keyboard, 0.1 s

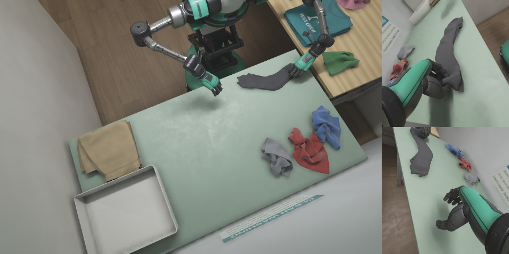R 84 1104 555, 0 100 1, 93 0 -37, 60, tips 15 9 124, 21 84 126, 4 84 125, -12 85 122, -27 87 109. L 577 1190 697, -3 100 -2, 76 3 65, 19, tips 16 -35 122, 21 -67 124, 4 -71 124, -12 -70 122, -28 -71 109. Base. Camera 1206, -2 96 29, 100 2 0

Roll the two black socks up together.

L> a1 s1 x19 thumb 0 -2 0 index 0 2 0 middle 0 1 0 ring 0 1 0 little 0 1 0
